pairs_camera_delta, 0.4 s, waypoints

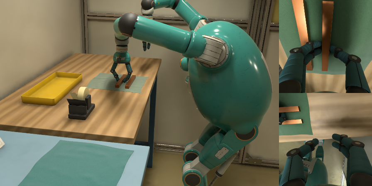R 35 -258 1664, -4 93 35, 19 -34 92, 34, tips 0 -27 145, 12 25 146, -12 25 146. L -94 -74 1545, -3 93 36, -98 -10 17, 20, tips 0 19 145, 12 -18 146, -12 -18 146. Base. Camera 1364, 3 -93 -36

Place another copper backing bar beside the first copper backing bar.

R: position x=+0 y=-1 z=+0 rotation rx=+0.1 ry=+0.3 rz=+0.2 grip=+1 thumb thumb_x=+0 thumb_y=+0 thumb_z=+0 index index_x=+0 index_y=+0 index_z=+0 middle middle_x=+0 middle_y=+0 middle_z=+0 | L: position x=+0 y=+0 z=+0 rotation rx=-0.2 ry=-0.2 rz=+0.0 grip=+13 thumb thumb_x=+0 thumb_y=+7 thumb_z=+0 index index_x=+0 index_y=-6 index_z=+0 middle middle_x=+0 middle_y=-6 middle_z=+0 | base forward=+0 left=+0 turn_left=+0.0
